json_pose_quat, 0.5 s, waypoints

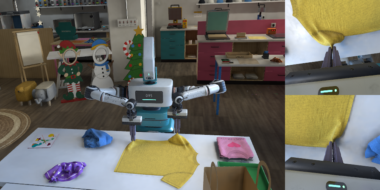R 370 -85 800, 0 0 -100, 0 -100 0, 4. L 309 213 841, -13 0 -99, 0 -100 0, 5. Base. Camera 1930 280 1725, -92 -17 -35, -17 99 -4
{"right": {"position": [0.370, -0.085, 0.800], "rotation": [0.000, 1.000, -0.002, -0.001], "gripper": 0.004}, "left": {"position": [0.309, 0.213, 0.841], "rotation": [0.002, 0.998, -0.002, -0.063], "gripper": 0.005}, "base": [0.000, 0.000, 0.000]}

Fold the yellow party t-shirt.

{"right": {"position": [0.391, -0.085, 0.811], "rotation": [0.002, 0.998, 0.001, -0.060], "gripper": 0.000}, "left": {"position": [0.361, 0.214, 0.869], "rotation": [0.001, 0.997, -0.003, -0.082], "gripper": 0.006}}
